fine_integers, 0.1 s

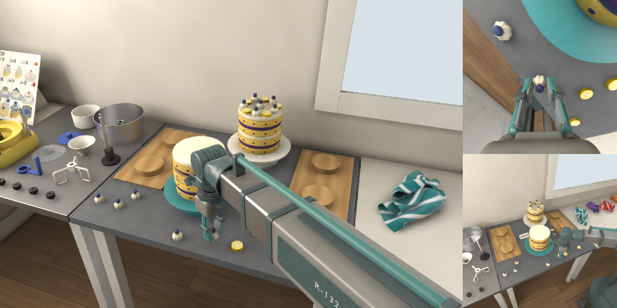R 519 -369 827, 0 0 -100, -45 -89 0, 26. Base. Camera 240 240 1523, 29 -78 -56, -94 -34 -1
51925,-36927,82661,-30558,7266,2,2590,0,0,0

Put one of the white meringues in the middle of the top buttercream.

52435,-38344,89248,-30553,7266,14,2550,-15,-2,0
